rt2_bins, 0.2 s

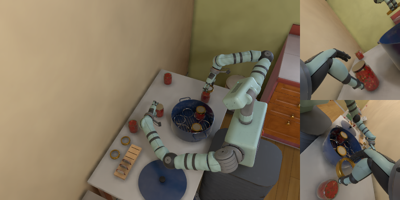R 327 -310 1032, 0 0 -100, 32 95 -1, 58, tips 13 5 105, 18 75 105, 3 75 105. L 604 -46 951, 0 -61 -79, -29 76 -59, 79, tips 12 7 104, 18 -85 105, 3 -86 105. Base. Camera 105 937 2345, 32 -57 -76, -90 -44 -4

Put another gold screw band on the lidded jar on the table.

0 160 153 137 128 128 115 118 128 128 128 128 128 128 128 128 128 133 130 120 120 173 150 0 128 128 128 128 126 128 128 128 128 128 128 128
